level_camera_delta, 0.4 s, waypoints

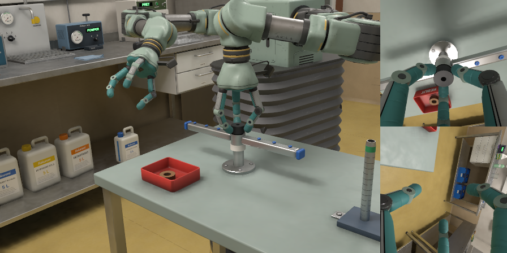R -181 260 1092, -38 58 -72, -67 -71 -21, 80, tips 0 -48 146, 42 24 146, -42 24 147. L 95 312 943, 0 100 -1, 85 0 -52, 30, tips 0 23 147, 20 -11 147, -20 -12 147. Camera 421, -2 31 95, 100 5 0

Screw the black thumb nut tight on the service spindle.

R500500500500500500501t500500500i500500500m500500500 L500500499500497500482t500487495i482510491m516511492
